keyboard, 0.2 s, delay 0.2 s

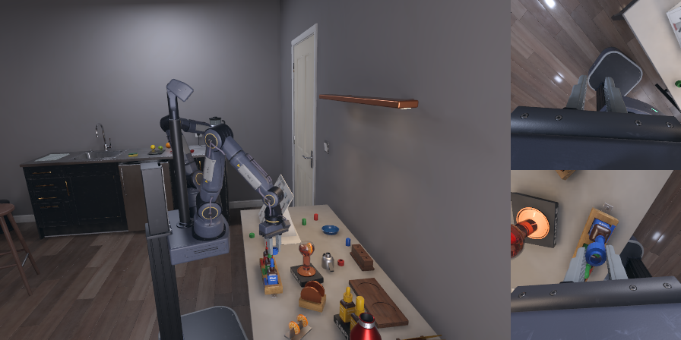R 51 631 1114, 0 100 0, -83 0 -56, 28. L -271 479 1938, 1 100 0, 77 0 -64, 25. Base. Camera 808, -1 26 97, 100 4 0

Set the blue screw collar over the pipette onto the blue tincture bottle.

R> a2 f6 q7 x28
